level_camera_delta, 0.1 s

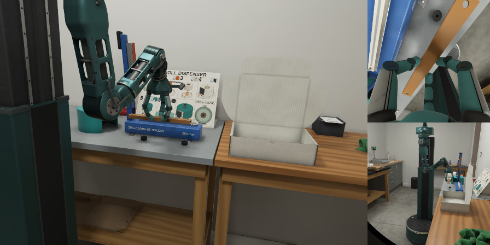R -86 257 1029, 0 100 0, -22 0 -98, 38, tips 0 -29 152, 22 13 151, -23 13 151. Base. Camera 373, 1 26 97, 100 -4 0

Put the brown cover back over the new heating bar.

R513496558500500500485t500505499i497499499m502499499 B500500500
